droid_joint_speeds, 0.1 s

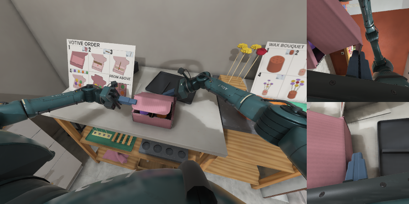R joints 74 4 -87 39 -46 57 -79, 596 91 57, -2 82 -58, 100 3 0, 0. L joints 45 68 -66 95 -9 64 -38, 417 190 140, 1 -100 0, -33 0 94, 2. Torso joints 395. Base. Head 16 44. Camera 108 23 477, 69 19 -70, 27 -96 0

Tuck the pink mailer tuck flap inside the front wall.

[-0.02, 0.12, -0.05, 0.29, -0.04, -0.15, 0.12, 1.00, 0.00, 0.00, 0.00, 0.00, 0.00, 0.00, 0.00, 1.00, 0.000, 0.000, 0.000, 0.00, 0.00, 0.00]
